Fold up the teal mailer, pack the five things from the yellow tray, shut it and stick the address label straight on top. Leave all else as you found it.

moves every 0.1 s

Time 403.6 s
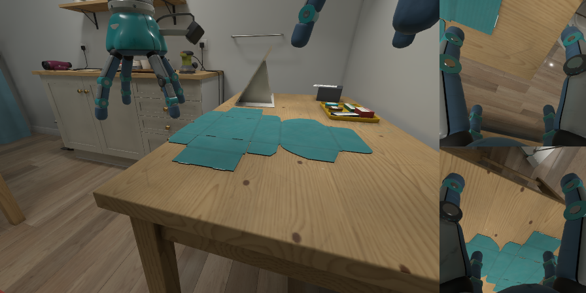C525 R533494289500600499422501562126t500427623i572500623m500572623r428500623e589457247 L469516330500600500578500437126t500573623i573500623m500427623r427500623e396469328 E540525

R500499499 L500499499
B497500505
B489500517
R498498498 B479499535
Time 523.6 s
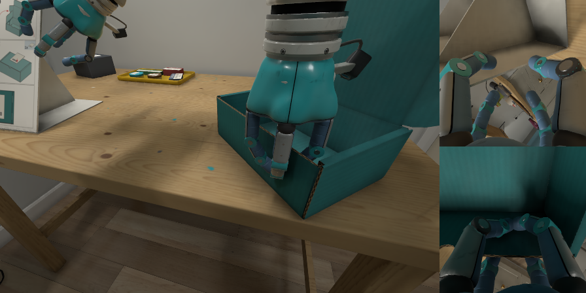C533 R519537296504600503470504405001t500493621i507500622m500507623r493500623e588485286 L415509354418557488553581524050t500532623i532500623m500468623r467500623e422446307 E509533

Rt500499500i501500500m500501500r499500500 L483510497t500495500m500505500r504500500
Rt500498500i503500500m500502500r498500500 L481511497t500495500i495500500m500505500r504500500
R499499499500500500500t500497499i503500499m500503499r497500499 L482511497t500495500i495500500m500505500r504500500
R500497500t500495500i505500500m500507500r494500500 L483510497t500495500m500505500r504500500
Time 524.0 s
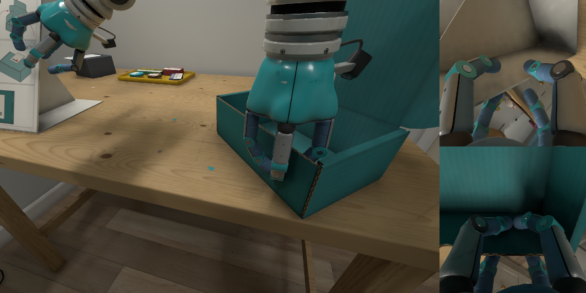C533 R519537296504600502470504405007t500490621i511500622m500510623r489500623e588485286 L407515352418557488553581524038t500525623i527500623m500474623r472500623e417448306 E509533

R500486499t500483501i516500501m500517500r483500500 L487507498t500495500i495500500m500505500r504500500
R500473499t500478501i520500501m500522499r480500499 L492504498t500495500i495500500m500505500r504500500
R500464499t500486501i515500501m500515500r486500500 L496501498t500495500i495500500m500505500r504500500
R500459499500498499500m500507500e498467505 L498500499t500495500i495500500m500505500r504500500
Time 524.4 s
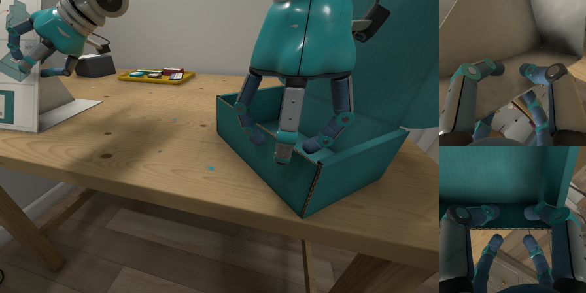C533 R519525296504600503470504405045t500470623i528500623m500529623r472500623e588480287 L404517352418557488553581523027t500519623i521500623m500479623r476500623e415449306 E509533

R496456500502491497500i502500501e492454506 L499499499t500495500i495500500m500505500r504500500
R493456501504483494500e488445504 Lt500495500i495500500m500505500r504500500
R490458502506476492500e483450502 Lt500495500i495500500m500505500r504500500
R489460502507471491500e481450498 Lt500495500i495500500m500505500r504500500
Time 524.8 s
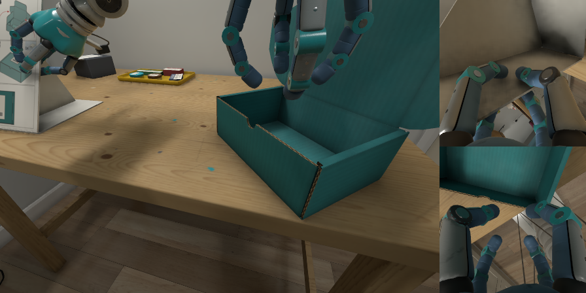C533 R516507298511599512499512401046t500470623i529500624m500530623r471500623e583459289 L404517352418557488553581524015t500513623i516500623m500485623r480500623e415448306 E509533

R489462502507469490500e480457496 Lt500495500i495500500m500505500r504500500
R488461503507469490500e482459493 Lt500495500i495500500m500506500r504500500
R488461503507469490500e484460490 Lt500495500i495500500m500501500r504500500
R489461503507469490500e487466490 L498499500t500495500i494500500m500500499r505500500
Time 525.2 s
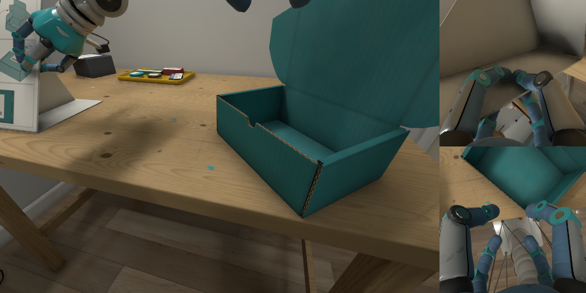C533 R511491300516594529545519413046t500470623i529500624m500530623r471500623e575440286 L404517352418557488553581524007t500508624i511500624m500487624r485500623e414448306 E509533

R489461503507469490500 L487499500t500500499i494500500r505500500
R489462503508469490500 L476499500t500501499i494500499r505500500
R489462502508469490500 L468499499i494500499r505500500
R490463502507470490500 L466498499t500496498i494500497m500504498r504500498
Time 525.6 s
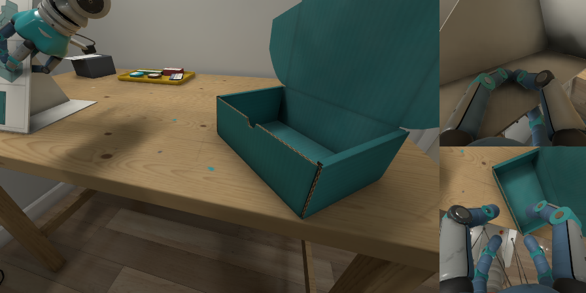C533 R506475302512588546581517445046t500470623i529500624m500530623r471500623e572430282 L394517352418557488553581524008t500509623i508500625m500487623r488500624e410448305 E509533

R493469502506475492500 L465498500t500490495i486500491m500512494r512500493
R494477502505481494500 L465498500t500487493i482500488m500516491r516500490
R496487500502490497500 L466498500m500514492
R498495499501497499500 L466498499m500513493r514500492e479504492
